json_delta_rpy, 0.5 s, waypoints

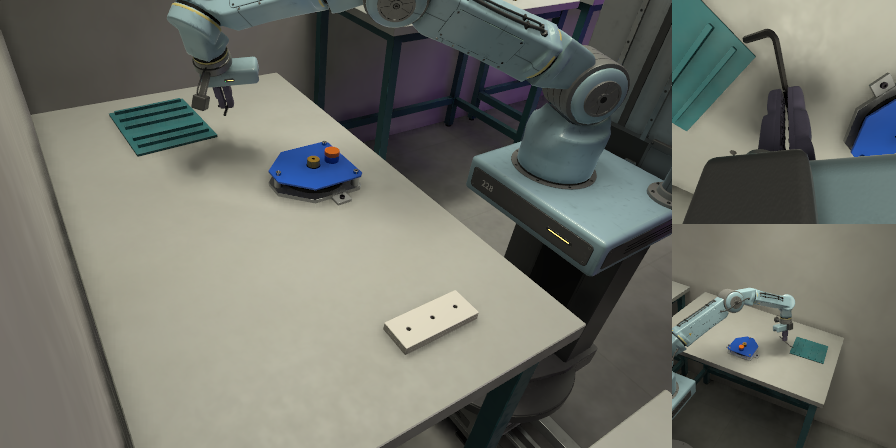R 603 -393 98, -25 -22 -94, -88 47 12, 4. Base. Camera 924 502 543, -44 -65 -62, -85 52 6

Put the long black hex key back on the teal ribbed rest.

{"arm": {"position": {"x": 50.0, "y": -118.0, "z": -11.4}, "rotation": {"roll": -15.4, "pitch": -21.7, "yaw": 23.6}, "grip": 0.00}}
